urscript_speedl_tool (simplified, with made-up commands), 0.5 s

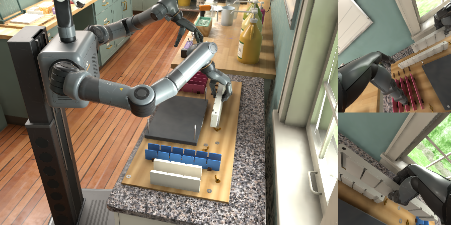R 223 709 1215, 0 100 0, 97 0 -23, 18, tips 16 27 123, 25 61 124, 6 62 124, -14 62 121. L 96 594 1507, 0 100 0, -100 0 2, 96, tips 17 13 122, 29 -106 123, 6 -107 125, -18 -107 121. Base. Camera 874, 0 55 84, 100 0 0

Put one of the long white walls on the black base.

right: speedl(in_tool([-0.001, -0.134, 0.011, -0.01, 0.00, 0.00]), a=5)
right: rq_move(248)
right: set_thumb([0.000, 0.000, 0.000])
right: set_index([0.000, 0.000, 0.000])
right: set_middle([0.000, 0.000, 0.000])
right: set_ring([0.000, 0.000, 0.000])
left: speedl(in_tool([0.000, 0.000, 0.000, 0.00, 0.00, 0.00]), a=5)
left: rq_move(0)
left: set_thumb([0.000, 0.000, 0.000])
left: set_index([0.000, 0.000, 0.000])
left: set_middle([0.000, 0.000, 0.000])
left: set_ring([0.000, 0.000, 0.000])
set_base([0.000, 0.000, 0.000])
